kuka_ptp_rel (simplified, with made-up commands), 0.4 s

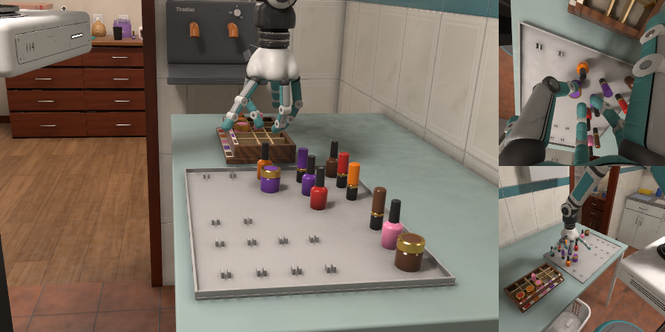R joints -21 37 109 0 34 42, 530 181 128, 0 0 -100, 93 -37 0, 29, tips 0 -22 146, 113 -37 129, 13 18 146, -13 18 146, -112 -36 129. Torso joints 858. Base. Camera 569 -847 394, -7 94 -33, 100 9 3

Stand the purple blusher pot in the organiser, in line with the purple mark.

PTP_REL {A1 4.71, A2 1.65, A3 0.72, A4 -0.06, A5 -2.23, A6 -0.06}
GRIP(28.3)
